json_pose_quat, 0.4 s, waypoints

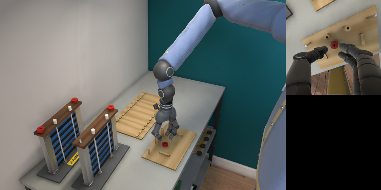R 589 -260 76, 0 0 -100, -47 -88 -1, 33, tips 0 -29 177, 15 27 178, -15 27 178. Base. Camera 218 637 907, 41 -75 -52, -88 -47 -2
{"arm": {"position": [0.589, -0.260, 0.076], "rotation": [0.002, -0.970, 0.243, -0.002], "gripper": 0.033, "thumb": [0.000, -0.029, 0.177], "index": [0.015, 0.027, 0.178], "middle": [-0.015, 0.027, 0.178]}, "base": [0.000, 0.000, 0.000]}

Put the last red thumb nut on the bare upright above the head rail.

{"arm": {"position": [0.589, -0.260, 0.032], "index": [0.015, 0.027, 0.179]}}
